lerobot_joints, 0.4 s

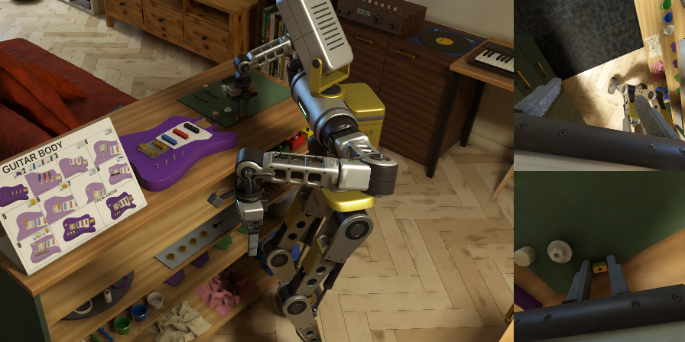R joints 78 120 -101 123 -97 69 81, 191 -490 25, 0 0 -100, -97 -23 0, 24. L joints -15 112 23 99 112 -93 17, 379 432 236, 0 0 -100, 0 -100 0, 110. Torso joints 422. Base. Camera 633 1447 1189, -21 -78 -59, -97 23 4
{"right_j1.pos": 78.1, "right_j2.pos": 119.6, "right_j3.pos": -100.9, "right_j4.pos": 123.3, "right_j5.pos": -97.0, "right_j6.pos": 69.1, "right_j7.pos": 81.3, "right_grip.pos": 22, "left_j1.pos": -15.2, "left_j2.pos": 111.6, "left_j3.pos": 22.7, "left_j4.pos": 99.0, "left_j5.pos": 111.6, "left_j6.pos": -92.7, "left_j7.pos": 16.7, "left_grip.pos": 100, "t1.pos": 421.9, "forward.pos": 0.0, "left.pos": 0.0, "turn_left.pos": 0.0}

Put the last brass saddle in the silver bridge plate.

{"right_j1.pos": 78.0, "right_j2.pos": 119.5, "right_j3.pos": -101.0, "right_j4.pos": 123.2, "right_j5.pos": -97.1, "right_j6.pos": 68.9, "right_j7.pos": 81.3, "right_grip.pos": 0, "left_j1.pos": -15.2, "left_j2.pos": 111.6, "left_j3.pos": 22.7, "left_j4.pos": 99.0, "left_j5.pos": 111.6, "left_j6.pos": -92.7, "left_j7.pos": 16.7, "left_grip.pos": 100, "t1.pos": 421.9, "forward.pos": 0.0, "left.pos": 0.0, "turn_left.pos": 0.0}
